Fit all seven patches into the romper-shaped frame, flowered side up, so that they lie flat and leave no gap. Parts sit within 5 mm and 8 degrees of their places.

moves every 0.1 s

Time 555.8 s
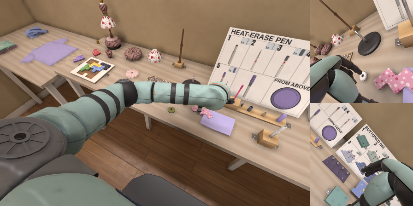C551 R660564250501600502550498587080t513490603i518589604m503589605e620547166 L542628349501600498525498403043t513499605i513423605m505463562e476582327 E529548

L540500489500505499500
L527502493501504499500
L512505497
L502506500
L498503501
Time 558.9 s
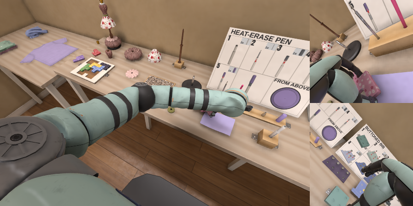C551 R660564250500600502550498587080t513490603i518589604m503589605e620547166 L558633345502600497518497402030t513491605i513432606m505463554e487581322 E529548

L498490498501505500500
L497482498500510500500
L494474496500518500500
L490468495500524500500
L485466493500528500500
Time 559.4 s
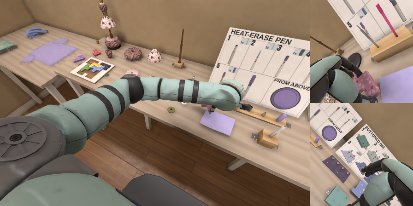C551 R660564250500600502550498587080t513490603i518589604m503589605e620547166 L556620343502600498486498401030t513491605i513432606m505463553e479578328 E529548

L481468490499530500500
L475476486499531501500
L470484481500531501500
L468492479500529500500
L469498479499527500500
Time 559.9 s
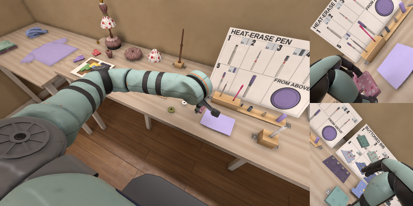C551 R660564250500600502550498587080t513490603i518589604m503589605e620547166 L542611333500600498434499425030t513491605i513432606m505463553e456574335 E529548

L474503482499522500500
L481505486499517500500
L489505491499511501500
L495505496499505501500
L498503498
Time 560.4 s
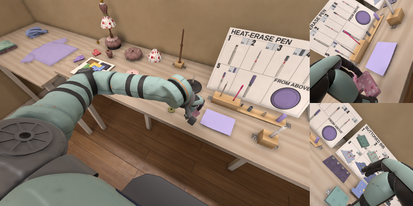C551 R660564250500600502550498587080t513490603i518589604m503589605e620547166 L536614327499600498419498442030t513491605i513432606m505463553e443576334 E529548

hold
hold
hold
B500501500
B501505500
B502512500
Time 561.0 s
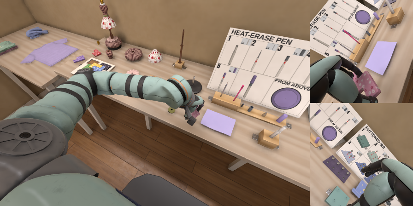C551 R660565251500600502550498587080t513490603i518589604m503589605e620547167 L535614328499600498419497442030t513491605i513432606m505463553e443576335 E529548

B503518500
B504524500
B505530500
B506536499
B507541499
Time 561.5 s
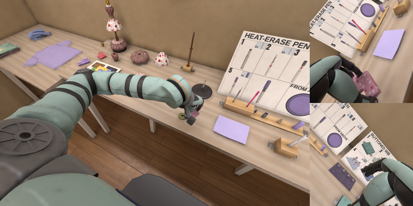C551 R660564251500600502550498587080t513490603i518589604m503589605e621547165 L535614328499600497419497441030t513491605i513432606m505463553e444576333 E529548

B508545500
B508550500
B509555500
B510558500
B510561499
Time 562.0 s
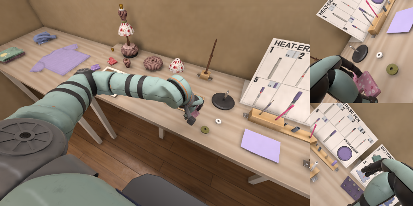C551 R660564251501600502550498587080t513490603i518589604m503589605e623547165 L535614328499600497419497442030t513491605i513432606m505463553e445576332 E529548

B511565499
B511567500
B511568500
B512569499
B512570499
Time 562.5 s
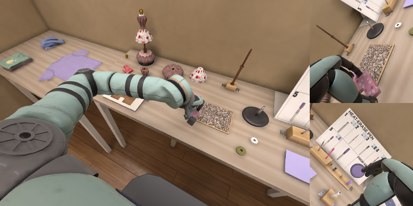C551 R660564250501600502550498587080t513490603i518589604m503589605e623547164 L536614327499600497419497442030t513491605i513432606m505463553e446576332 E529548

B511570500
B511569500
B512568499
B512567499
Lt502488499m500499499 B511565500
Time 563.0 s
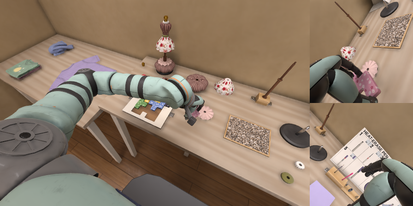C551 R660564250500600502550498587080t513490603i518589604m503589605e623547164 L536614327499600497419497442030t513491605i513432606m505463553e446576332 E529548

B510563500
B510559500
B509555500
B508551499
B508547499
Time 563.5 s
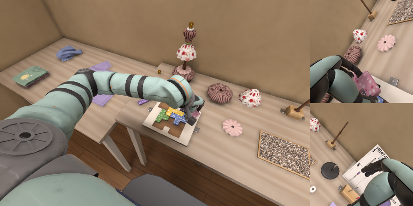C551 R660564250501600502550498587080t513490603i518589604m503589605e623547164 L536614327499600497419498442031t514491605i513432606m505462552e446576332 E529548

B507542500
B506537500
B505531500
B504525500
B503519500
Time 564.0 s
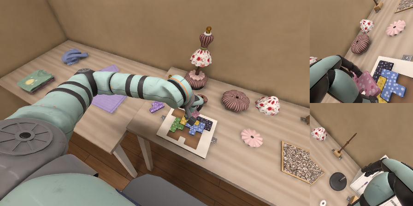C551 R660564250501600502550498587080t513490603i518589604m503589605e622547165 L536614327499600497419498442031t514491605i513432606m505462552e445576333 E529548

B503514500
B502508500
hold
hold
hold
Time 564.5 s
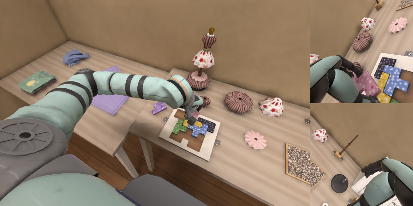C551 R660564250500600502550498587080t513490603i518589604m503589605e620547166 L536614327499600497419497442031t514491605i513432606m505462552e443576334 E529548

hold
hold
hold
L495501498500506500500
L493504494501513500500t500488499
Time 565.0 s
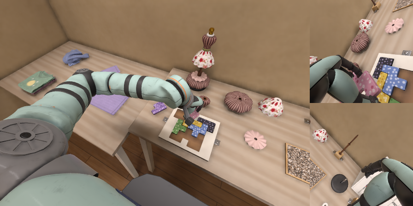C551 R660564250501600502550498587080t513490603i518589604m503589605e620547166 L535615327499600497417497445031t514491605i513432606m505462552e442576334 E529548

L489506490501520500500
L485507488501525500500
L482508487501529500500
L480509486501532500500
L481511486501533500500
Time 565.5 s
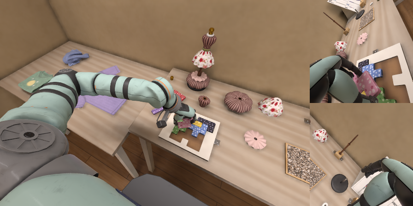C551 R660564250500600502550498587080t513490603i518589604m503589605e620547166 L527620318498600502400498498031t513490605i513432606m505462552e430574332 E529548

L483513486500533500500
L486514488500531500500
L489514492501528500500
L493515495501522500500
L497515499500514500500
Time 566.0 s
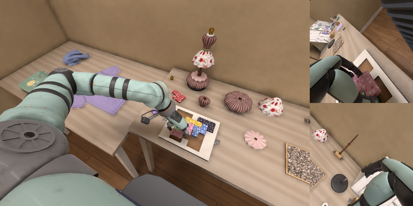C551 R660564250500600502550498587080t513490603i518589604m503589605e620547166 L521629313500600504411498546031t513490605i513432606m505462552e427573331 E529548

L498512500500507500500
L499508500
hold
hold
L498499500
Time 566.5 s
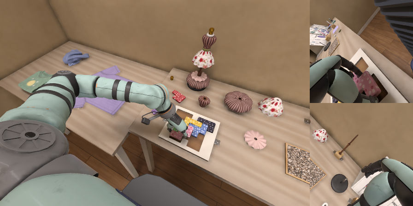C551 R660564250501600502550498587080t513490603i518589604m503589605e620547166 L521632313500600504413498550031t513490605i513432606m505462552e428575331 E529548

hold
L499499499
L499502499
L499505500499500501500
L499506500
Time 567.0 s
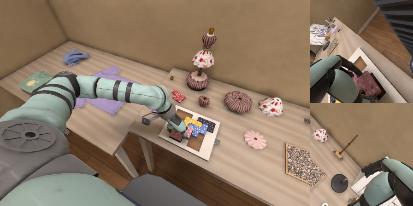C551 R660564250500600502550498587080t513490603i518589604m503589605e620547166 L521634313499600503413497550031t513490605i513432606m505462552e428576331 E529548

L498506500
L498505500
L499503500
hold
hold
hold
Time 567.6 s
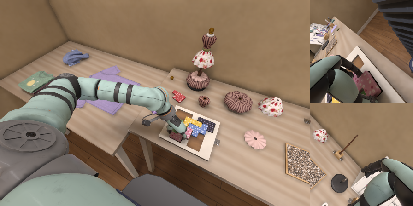C551 R660564250500600502550498587080t513490603i518589604m503589605e620547166 L521636313499600503413497550031t513490605i513432606m505462552e428577330 E529548

L500500499
L501499498t499491499i500508499
L500499498500499500500t500497500i500503500
Lt500501500i500499500
Li500498500
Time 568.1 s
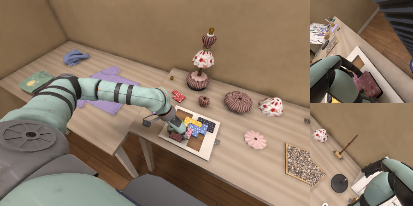C551 R660564250500600502550498587080t513490603i518589604m503589605e620547166 L521636313499600503413498549032t513492605i513432606m505462552e428577330 E529548

Lt500501500i500498500
Lt500502500i500497500
Lt500505500i500495500m500500502
Lt500504500i500494500m500501505
Lt500502500i500495500
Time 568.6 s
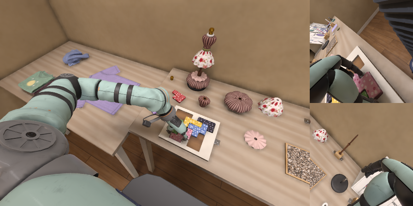C551 R660564250500600502550498587080t513490603i518589604m503589605e620547166 L521636313499600503413497549040t513496605i513425606m505463555e428577330 E529548

L499499500m500500505
Li500500499m500500505
Li500501500m500500505
hold
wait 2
L499498499
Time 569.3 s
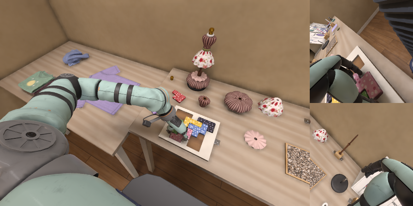C551 R660564250500600502550498587080t513490603i518589604m503589605e620547166 L521636313499600503413497549040t513496605i513425606m505463562e428577330 E529548

L499495499
L499488499
L498482502500501500500t500501500e498493502
L493482515500506500500
L489485529500511500500t500502500i500498500
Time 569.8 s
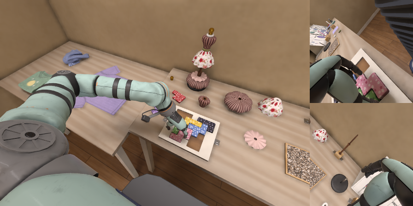C551 R660564250500600502550498587080t513490603i518589604m503589605e620547166 L520630316499600503415497552040t513497605i513425606m505463562e427574331 E529548

L486490540499514501500
L484495546498516501500t500502500
L483498546499517500500
L483499545500516501500
L484499543500515502500
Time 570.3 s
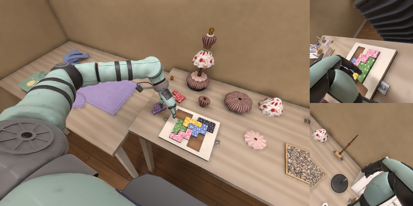C551 R660564250501600502550498587080t513490603i518589604m503589605e620547166 L511628340499600501434498575043t513499605i513423606m505463562e431569334 E529548

L485499539500514501500
L488501531500511501500
L491504521500507502500
L494507510
L497507502
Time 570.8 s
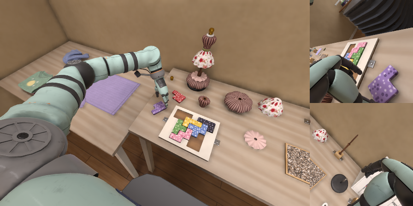C551 R660564250501600502550498587080t513490603i518589604m503589605e620547166 L506630354498600500448499586043t513499605i513423606m505463562e439569336 E529548

L498504499501500500500
hold
hold
hold
L499506500
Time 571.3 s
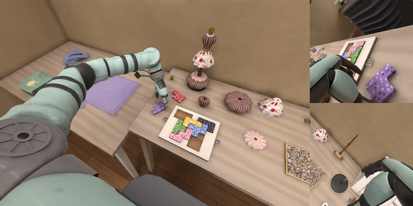C551 R660564250500600502550498587080t513490603i518589604m503589605e620547166 L506631354498600501448498586043t513499605i513423606m505463562e439570335 E529548

L499513500500501500500
L499514500
L498513500
L499509499501500500500
L499504499t500498500i500501500
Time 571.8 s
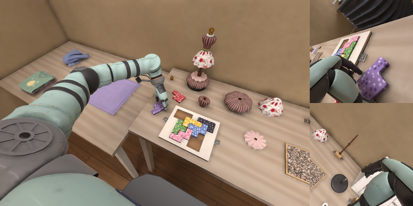C551 R660564250501600502550498587080t513490603i518589604m503589605e620547166 L505639354497600501449498586043t513499605i513423606m505463562e441574334 E529548

L499501499t500493500i500507500
L499500499t500489500i500511500
Lt500490500i500510500
Lt500499500i500501500
L499499499t500497500i500504500m500500499
Lt501492499i501508499m500500497
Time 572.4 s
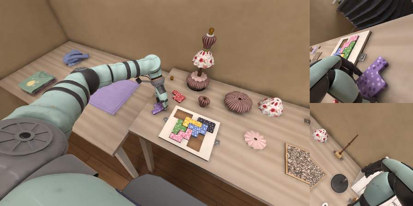C551 R660564250500600502550498587080t513490603i518589604m503589605e620547166 L506639354497600502449497586032t513492605i512431606m505463562e441575334 E529548

L499495499t501491499i501509499
L498491499t500488499i501512499m500500497
L498487500i501512499m500500497
L499485500t500488499
L499488499m500500497
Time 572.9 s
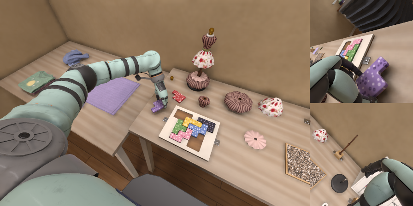C551 R660564250501600502550498587080t513490603i518589604m503589605e620547166 L505634354497600502449497586030t513491605i513432606m505463557e440572335 E529548

L499492499
hold
Lt501488499m500500498
hold
hold
L500495499500495500500m500499498
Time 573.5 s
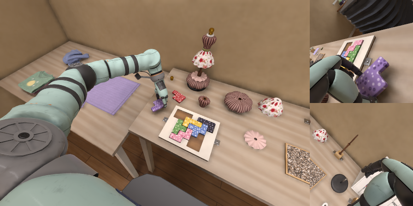C551 R660564250500600502550498587080t513490603i518589604m503589605e620547166 L506633354497600501448497585030t513491605i513432606m505463554e439571335 E529548

L501492498500489500500
L504492497500482500500
L506493496500475500500
L507494494499471499500
L508495494499469499500e480494496
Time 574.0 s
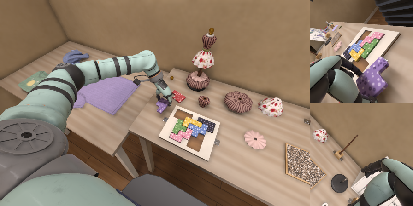C551 R660564250500600502550498587080t513490603i518589604m503589605e620547166 L510629353497600500417497555031t513491605i513432606m505462552e431570334 E529548

L509497493500468500500
L510499493500468500500
L510499493500468499500
L509499492500467499500
L510498491500468500500
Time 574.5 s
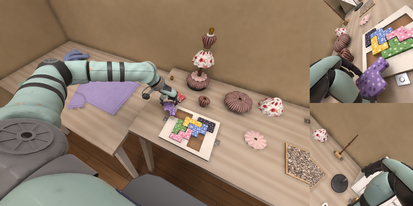C551 R660564250500600502550498587080t513490603i518589604m503589605e620547166 L516629350497600497400496496031t513491605i513432606m505462552e424565332 E529548

L510498491500468500500
L511499492500468499500
L510499492500468499500
L510499493500467499500
L511498494500468499500
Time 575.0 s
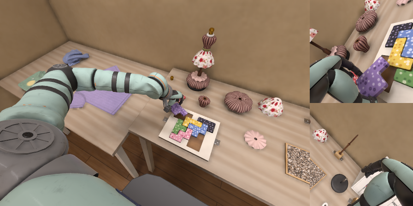C551 R660564250501600502550498587080t513490603i518589604m503589605e620547166 L523629347500600495421497439031t513491605i513432606m505462552e427570332 E529548

L510498494500470500500
L509498494501472500500
L507502494501478500500
L504506495500486501500
L501508497500493501500
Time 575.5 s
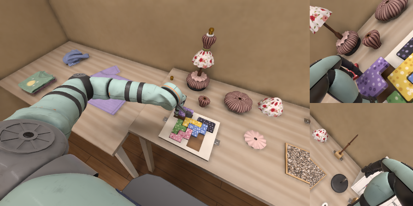C551 R660564250500600502550498587080t513490603i518589604m503589605e620547166 L526631345502600496451497413031t513491605i513432606m505462552e437579332 E529548

L498507499
L497504499
L498501499
hold
hold
L499500500500500499500
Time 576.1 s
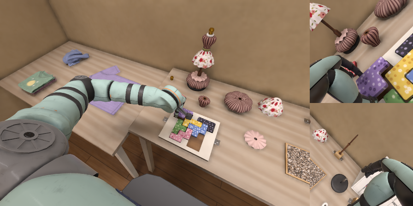C551 R660564250500600502550498587080t513490603i518589604m503589605e620547166 L526633345502600496452497412031t513491605i513432606m505462552e438581331 E529548

L500501501
L500502501
L500502500t502488499
L499502499
L498503499
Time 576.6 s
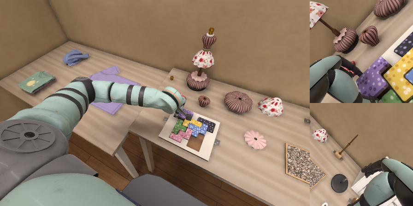C551 R660564250500600502550498587080t513490603i518589604m503589605e620547166 L527635345502600496452497412031t513491605i513432606m505462552e438582331 E529548

L498504499
L499503499
hold
hold
hold
L498499500500501499500t500494500i500506500
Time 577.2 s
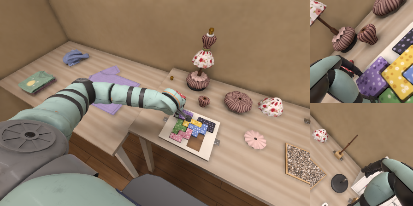C551 R660564250500600502550498587080t513490603i518589604m503589605e620547166 L527636345503600496452497412031t514491605i513432606m505462552e438583330 E529548

L497499501t501500500i500501500
L498499501500501500500t500501500i500499500
Lt500502500i500498500
Lt500502500i500498500
Lt500503500i500497500
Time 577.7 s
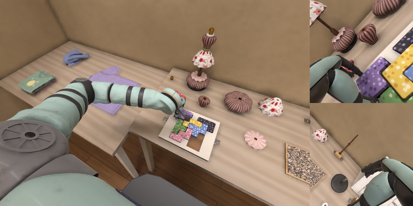C551 R660564250500600502550498587080t513490603i518589604m503589605e620547166 L526636345503600496451498413034t514493605i513430606m505462552e438582330 E529548

L498498499t499504500i500494500m500501504
L498495499t499503500i500494500m500502506
L499487499i500497500m500501507
L501481502500501500500t499502500i500498500m500500505
L503482516501506501500m500500504
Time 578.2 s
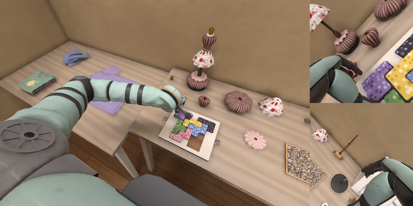C551 R660564250501600502550498587080t513490603i518589604m503589605e620547166 L527632346503600496450498413040t513497605i513424606m505464559e438580331 E529548

L505487531501512501500t500502500i500498500
L508492543500516501500
L508496546501517501500
L505500537502512500500
L502503524501507499500m500500501
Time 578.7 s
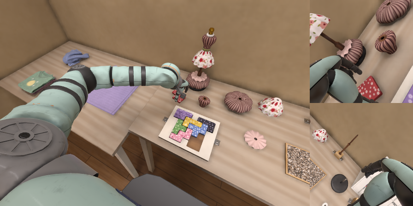C551 R660564250501600502550498587080t513490603i518589604m503589605e620547166 L531629366499600497430497429043t513499605i513423606m505464562e440573335 E529548

L501504511500504499500
L500505502
L499503499501500500500
hold
hold
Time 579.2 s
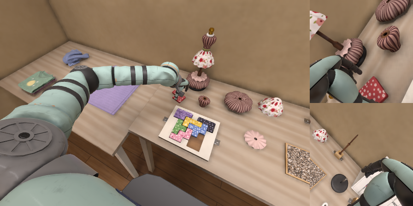C551 R660564250500600502550498587080t513490603i518589604m503589605e620547166 L532631369499600498427498431043t513499605i513423606m505464563e441574335 E529548

L499505500
L499512500500499500500
L499514500
L499513499
L498510499
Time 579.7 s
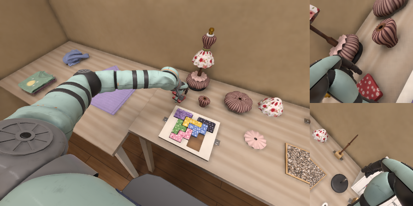C551 R660564250500600502550498587080t513490603i518589604m503589605e620547166 L532637369499600497428498431043t513499605i513423606m505464563e442577333 E529548

L498505500t500498500i500501500
Lt500493500i500507500
L499500499t500489500i500510500
Lt500490500i500510500
Lt500501500i500500499
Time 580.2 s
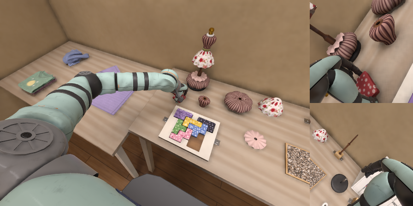C551 R660564250500600502550498587080t513490603i518589604m503589605e620547166 L532639369499600498428498431031t513491605i512430606m505464563e442578333 E529548

Lt500498500i501504500m500500499
Lt500493499i501508499m500500497
L498496499t500491499i501509500
L499492499t500488499i500511499m500500497
L499487500i501512499m500500497
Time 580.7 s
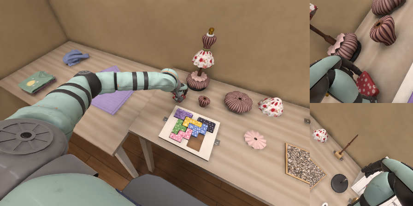C551 R660564250500600502550498587080t513490603i518589604m503589605e620547166 L532638369499600498428498431030t513490604i513431605m505464560e442577333 E529548

L498484501t501488499
L498486500m500500497
L499491500
hold
L499498500m500500498
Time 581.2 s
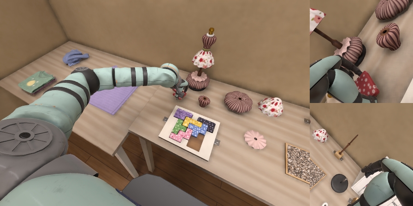C551 R660564250500600502550498587080t513490603i518589604m503589605e620547166 L532633369499600498428498431030t513490605i513431605m505464555e441575334 E529548

hold
hold
L499492493500505500500m500499498
L500488485500511500500
L501490471500517500500
L502494458500523500500
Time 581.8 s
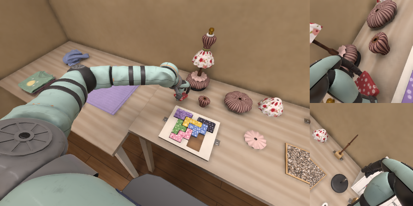C551 R660564250500600502550498587080t513490603i518589604m503589605e620547166 L532630364499600498420498439030t513490605i513431605m505463553e439573335 E529548

L501497452500527500500
L501499449500529500500e495494501
L503499447500531501500e500494502
L504499446500531501500
L504499446500530500500
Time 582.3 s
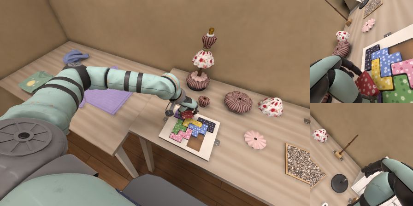C551 R660564250500600502550498587080t513490603i518589604m503589605e620547166 L534629336497600501401497489030t513490605i513431605m505463553e437571335 E529548

L503498447500530500500
L503498450499529500500
L503499454499526500500
L503503465500520500500
L503506475500513500500
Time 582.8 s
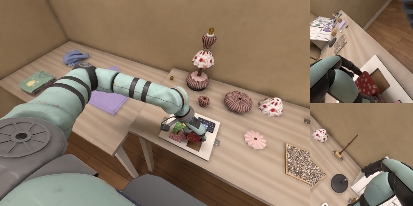C551 R660564250500600502550498587080t513490603i518589604m503589605e620547166 L536630307498600503410497543030t513490605i513431605m505463553e444572336 E529548

L501508487499507500500
L499508496
L499504499
hold
hold
